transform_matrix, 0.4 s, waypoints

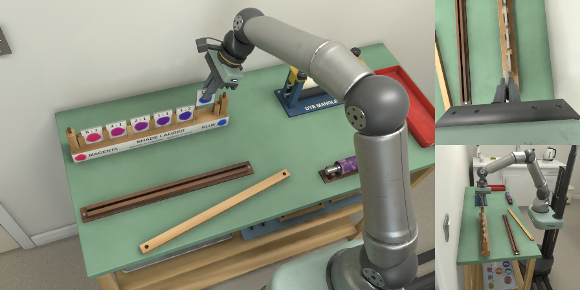R 573 232 147, 0 40 -92, 100 2 0, 5. Base. Camera -55 508 940, 49 -26 -83, -34 -94 10
matrix: -0.015 1.000 -0.005 0.573 0.916 0.015 0.401 0.232 0.401 0.001 -0.916 0.147; gripper: 0.005
base: 0.000 0.000 0.000

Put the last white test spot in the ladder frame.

matrix: -0.015 1.000 -0.005 0.581 0.916 0.016 0.401 0.224 0.401 0.001 -0.916 0.132; gripper: 0.000
